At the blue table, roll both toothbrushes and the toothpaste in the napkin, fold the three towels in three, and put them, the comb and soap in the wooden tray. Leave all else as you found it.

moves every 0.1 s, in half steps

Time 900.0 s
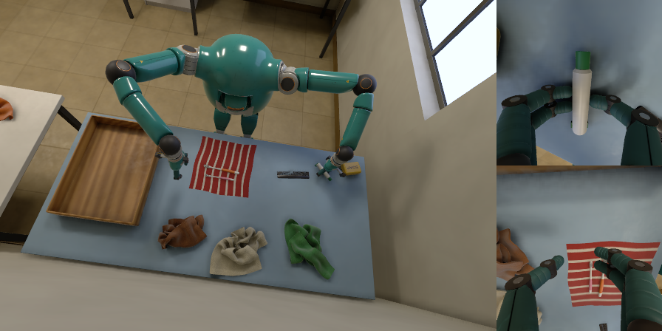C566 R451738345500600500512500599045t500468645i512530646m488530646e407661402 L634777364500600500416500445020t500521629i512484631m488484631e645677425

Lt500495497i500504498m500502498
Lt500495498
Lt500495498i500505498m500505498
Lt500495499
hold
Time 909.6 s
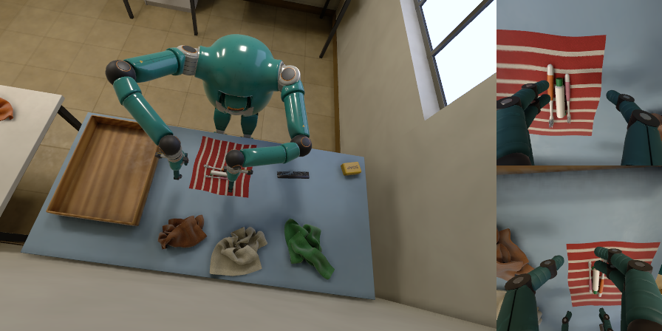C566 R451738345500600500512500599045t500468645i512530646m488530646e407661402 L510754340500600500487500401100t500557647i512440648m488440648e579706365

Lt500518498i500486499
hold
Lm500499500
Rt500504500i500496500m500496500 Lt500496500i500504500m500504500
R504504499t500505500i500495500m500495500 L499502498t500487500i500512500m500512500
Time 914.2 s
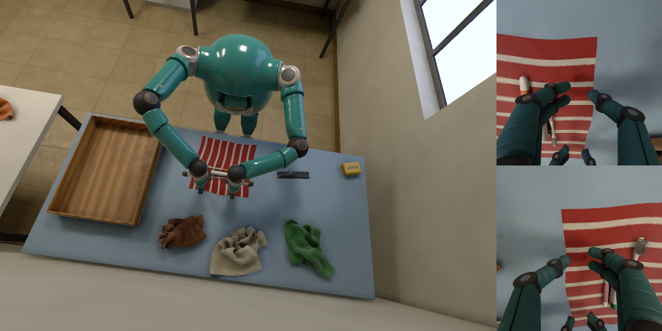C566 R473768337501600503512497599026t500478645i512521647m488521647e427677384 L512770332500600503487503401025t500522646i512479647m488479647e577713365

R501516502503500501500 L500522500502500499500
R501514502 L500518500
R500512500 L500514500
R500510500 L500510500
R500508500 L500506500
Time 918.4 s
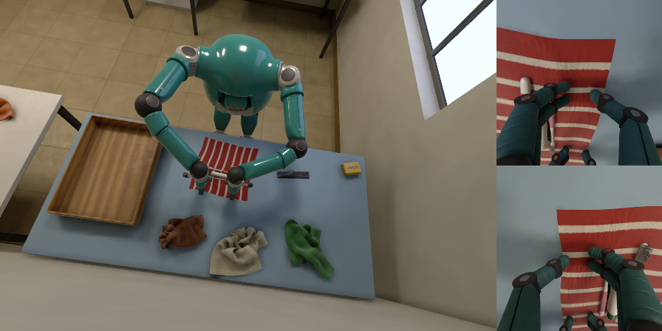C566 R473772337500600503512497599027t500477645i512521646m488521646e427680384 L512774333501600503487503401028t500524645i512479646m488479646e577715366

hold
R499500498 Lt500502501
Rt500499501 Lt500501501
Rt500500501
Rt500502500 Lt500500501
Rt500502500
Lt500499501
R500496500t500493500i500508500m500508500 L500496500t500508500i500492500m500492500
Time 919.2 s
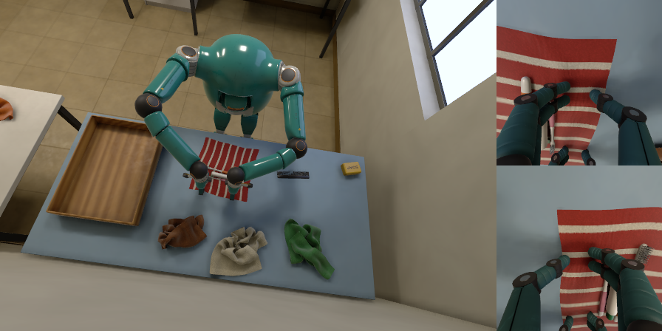C566 R473772337500600503512497599027t500477645i512521646m488521646e427680384 L512773332501600503487503401028t500524646i512479646m488479646e577715366

R497482499t500485500i500513500m500513500 L502482499t500515500i500487500m500487500
R495468498t500487500 L503470497t500516499
R496466499t500493500 L505468496t500507499
R496476499500494500500t500499500 L506476498501506502500t500499500
R495490498500482500500 L504488499501518502500
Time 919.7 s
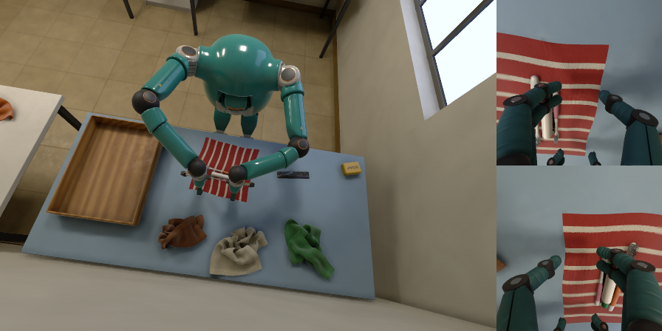C566 R472765337500600503509497600052t500464646i512534646m488534646e426676385 L513767331500600503484503401054t500537645i512466646m488466646e578712365

R495498498499470498500e498498501 L505498496500528500500
R493500498499466498500 L507500495500534500500
R493500498500466500500 L507500495500534500500
R493502498500466500500 L505500496500534500500
R493502498499466498500 L508500497498534501500
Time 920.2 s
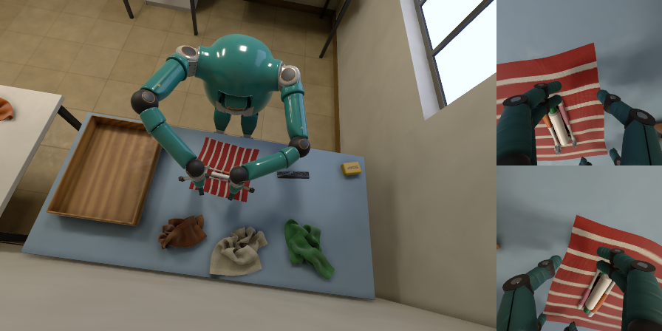C566 R470765336500600503477497597052t500465646i512534646m488534646e425677385 L515767330501600503454503412052t500535646i512466646m488466646e578711365

R493500498499466498500 L508500497498534501500
R493500498500466500500 L508502497500534500500
R493500498498466501500 L507502495500534500500
R492500496497466499500 L509502495498534501500
R493502498499468498500 L509500495498532501500
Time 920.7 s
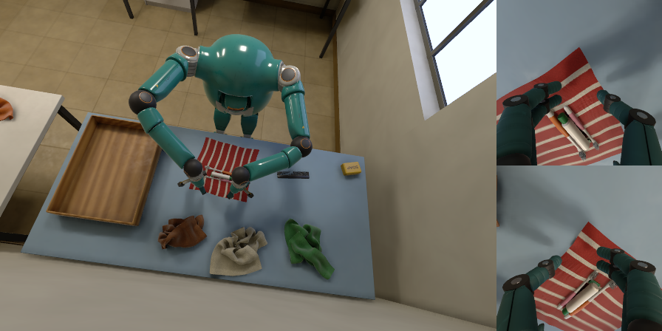C566 R468765335500600502447498585052t500465646i512534646m488534646e422678386 L517767329501600502427502431052t500535646i512466646m488466646e580710365

R491502499500468500500 L509500497500532500500
R491500499500466500500 L507500495500534500500
R493500498499466498500 L507502495498534501500
R493500498499466498500 L508502497498534501500
R493500498500466500500 L508502497500534500500
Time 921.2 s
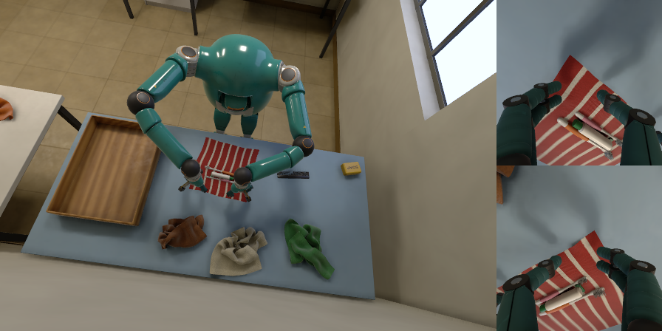C566 R466765335500600502422499563052t500465646i512534646m488534646e420680386 L519767328501600501409501458052t500535646i512466646m488466646e582709366

R493502498498466501500e498500501 L508500497500534500500
R493502498497466499500 L507500495500534500500
R496500499499466498500 L507500495501534502500
R496502499500468500500 L508502497499532503500
R495500498500468500500 L506502498498532501500
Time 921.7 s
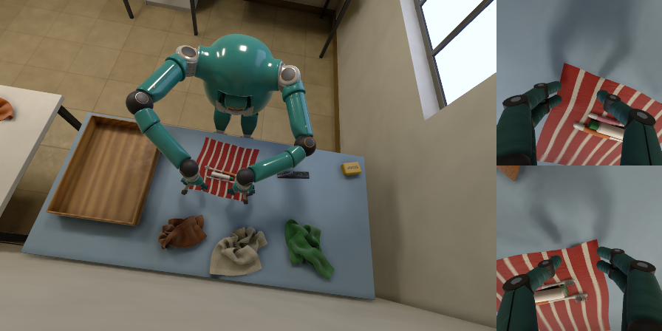C566 R464765334500600501406499535052t500465646i512534646m488534646e419681387 L521767327500600500401500489052t500535646i512466646m488466646e584708366

R496500499499466498500 L504500499500534500500
R496500499497466499500 L504500499500534500500
R496500499498472501500 L504500499498528501500
R500500500500486500500
L499500498500504500500
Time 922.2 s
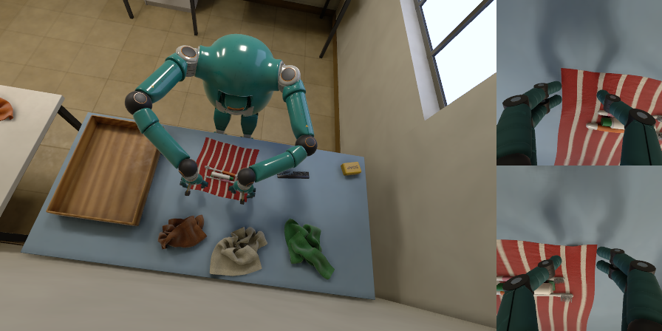C566 R464765334500600500401500512052t500465646i512534646m488534646e417682387 L522768327500600500401500512052t500535646i512466646m488466646e585708366

R500500500 L499500498
R500500500500500500500
R502502499 L499502498
R506510498 L494510489500502500500
R508518497 L490518482499506498500
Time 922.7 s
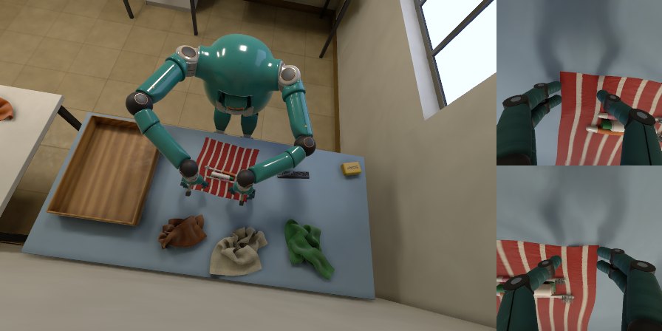C566 R464767334500600500401500512052t500465646i512534646m488534646e418683387 L521769325500600500401500514052t500535646i512466646m488466646e584708366

R508522497501500502500 L487520481499508498500
R508520499 L491518486499506498500
R504518501 L495516493
R500514500 L499514498
R500512500 L500512500
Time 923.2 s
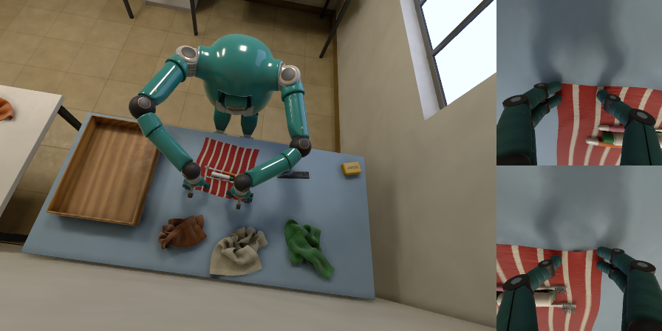C566 R466772334499600500401499512052t500465646i512534646m488534646e420686385 L520774323502600500402502517052t500535646i512466646m488466646e580710365

R500508500 L500508500
hold
hold
R502502499t500503500i500498500m500498500 L498506501t500497499i500502500m500502500
R504502499t500510498i500493499m500492499 L496506501t500489498i500508499m500507499
R504502499t500518496i500486498m500486498 L496506501t500482496i500514498m500514498
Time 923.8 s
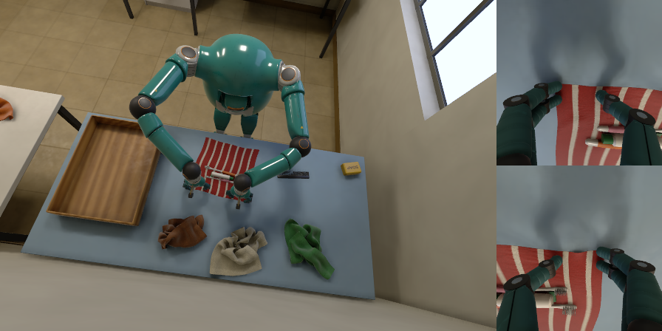C566 R466772334499600500401499512048t500468645i512532646m488532646e420686385 L519774323501600500402501518047t500532645i512468646m488467646e579711365

R504502499t500522493i500483496m500482496e508494497 L496504501t500478494i500517497m500517497
R506502498t500518494i500484496m500485496 L496504501t500481494i500516496m500516496
R506500500t500492503i500504502m500504502 L496502499t500490498i500510498m500510498
R504500501t500486506 L496500499t500514505i500491503m500492503
R504498499t500488505i500508503m500508503 L496498501t500516506i500490504m500491504
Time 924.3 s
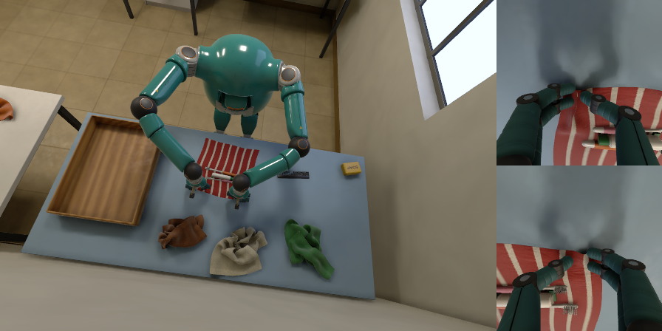C566 R467772334499600500401499512026t500479644i512521645m488521645e422685385 L518775323501600500402501518010t500512641i512485643m488484643e578711365

R504500499t500496502i500503502 L496498501
R504502501t500501501i500499501m500499501 L496502501t500503502i500497502
R504502501t500506499i500495499m500495499 L496504501t500494499i500504499m500503500
R506502498t500515495i500488497m500488497 L496504501t500486496i500510497m500509498
R506502498t500521491i500483494m500483494 L496504499t500480492i500515495m500515495
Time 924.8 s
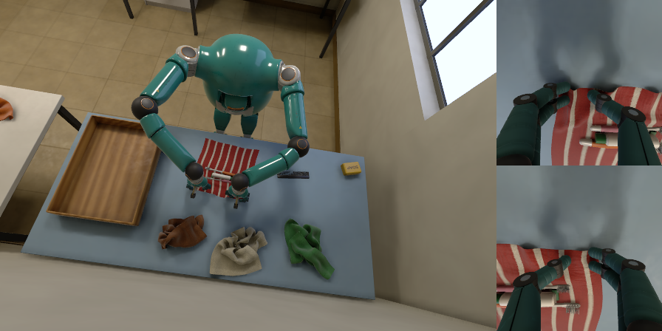C566 R469772334499600500401499512021t500482644i512519645m488519645e422685384 L517774324502600500402502518020t500518644i512481645m488480645e578711365

R504502499t500517493i500486495m500485495 L496502499t500483493i500514496m500514496
R504500501t500510496i500490497m500490497 L494500502t500488496i500511497m500511497
R504500501t500504500i500495500m500495500 L494500502i500508498m500507498
R506500498 Lt500496500i500504500m500505499
R506500498t500505499i500494499m500494499 L496500499t500498500m500505499
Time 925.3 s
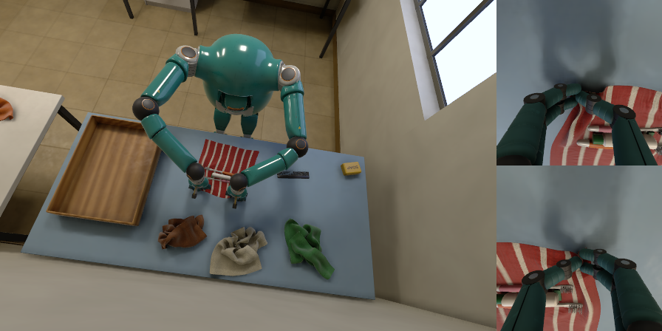C566 R470772333499600500401499512000t500495640i512508643m488508643e423686384 L516774324501600500402502518000t500503639i512495642m488491643e576711365

Lt500498501i500502501m500505500
R504500499t500507498i500493498m500493498 L496500501t500496500i500503500m500507499
R506500500t500509497i500491497m500491497 L494500502t500492497i500507498m500510497
R508500499t500510495i500490496 L492502503t500490495i500509496m500512495
Rt500511495i500489496m500489496 L494502502t500489495m500513495
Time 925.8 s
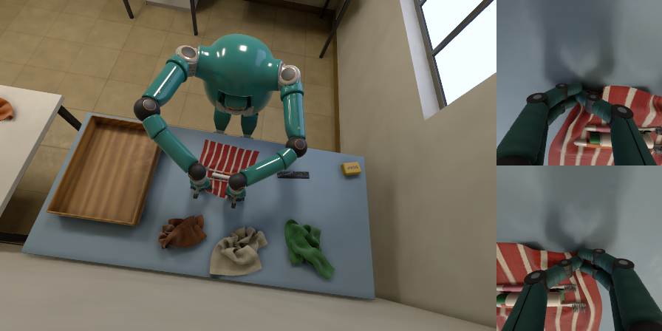C566 R471772333499600500401499512000t500496641i512508644m488507644e425686384 L514774324501600500402501517000t500503641i512496643m488491645e575711365

Li500508497
hold
Rt500512494i500489495m500489495 Lt500488494i500508496m500514494
Ri500488495
Rm500488495 Li500509496
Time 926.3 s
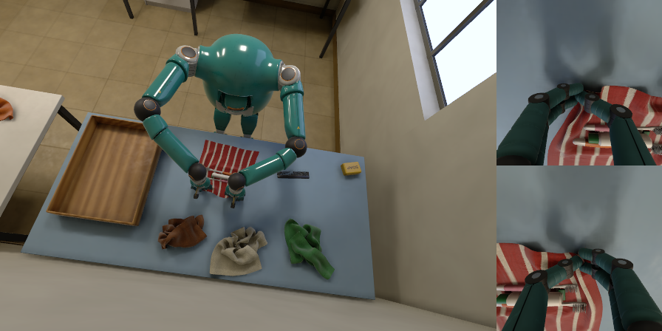C566 R472772333499600500401499512000t500496642i512507645m488507645e425686383 L514774324501600500402501517000t500503642i512498643m488491645e575711365

Rt500512494
Lm500515494
hold
Rt500513493i500488494
R498498501m500488494 L502500499
R497492503 L505494502t500487493
R495484504 L510486503
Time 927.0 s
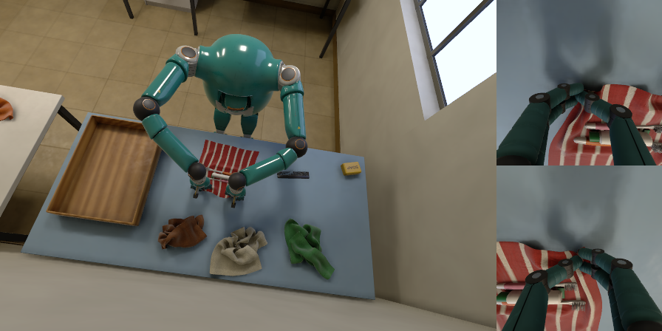C566 R471771334499600500401499512000t500496642i512507645m488506645e424685384 L514773325502600500402502518000t500503642i512498643m488491646e576711365

R491480505 L512480504
R490480508496500501500 L513480506496500501500
R489480510490500501500 L516482509491498503500
R483480512485500501500 L519482512486498503500
R482480515484500502500 L522480514484498503500
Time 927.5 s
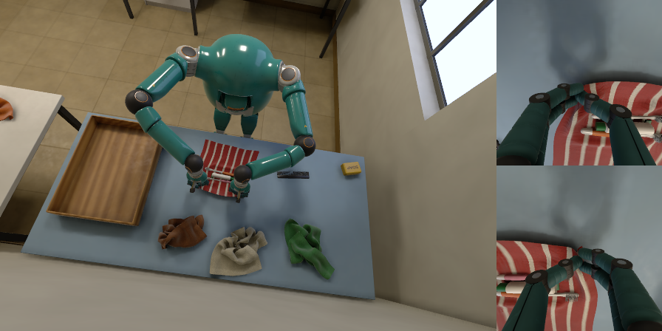C566 R467765336499600492401500512000t500496642i512507645m488506645e418680387 L519768327500600491401501516000t500503642i512498643m488491646e584708366

R483480517484500502500 L522480514484498503500
R481482517484500502500 L524482515484498503500
R479484514484500502500 L521484512484498503500
R482488510484500502500 L519486510484498503500m500515493
R488492508488500502500 L513492508488498502500i500509496
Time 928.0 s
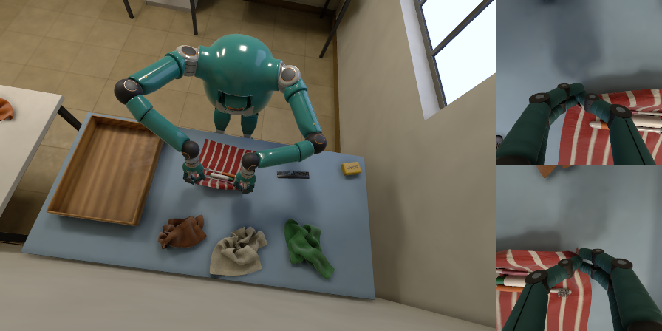C566 R463761339498597476401501512000t500496642i512507645m488505645e410674393 L523763330496597476401500515000t500503642i512498643m488491646e595706368

Lm500515493
hold
R493504498501502502500
Lm500515493
hold
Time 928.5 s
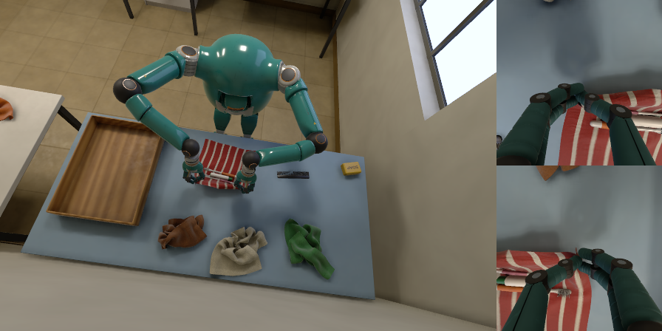C566 R463760339498597474401501512000t500496642i512507645m488505645e409673394 L524762330496597475401500514000t500503642i512499644m488492646e596706369

hold
hold
L506500498499500498500
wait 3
L503502497
hold
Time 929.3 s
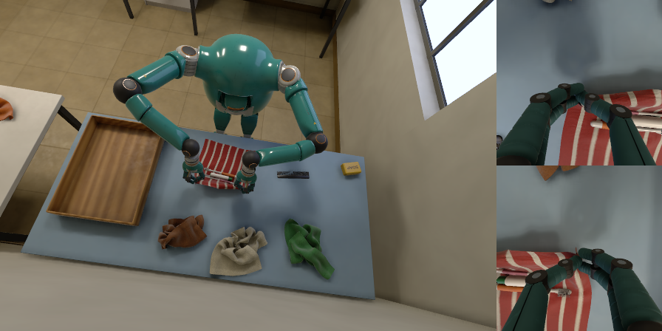C566 R463760339498597474401501512000t500496642i512507645m488505645e409673394 L524762330496597474401500514000t500503642i512499644m488492646e596706369

hold
hold
hold
hold
hold
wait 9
